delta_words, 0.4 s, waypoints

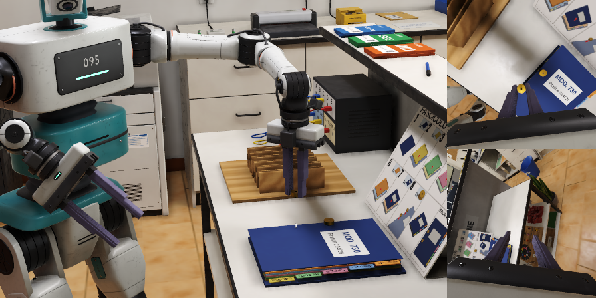R -206 572 1239, 74 65 -19, -67 73 -11, 60. L 146 676 1633, 0 100 0, 84 0 -55, 22. Base. Camera 786, -1 33 95, 100 4 0

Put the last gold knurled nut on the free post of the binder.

R right 0 tipaway 0 L left 2 down 1 near 36 ccw 8 close 22 B500500500
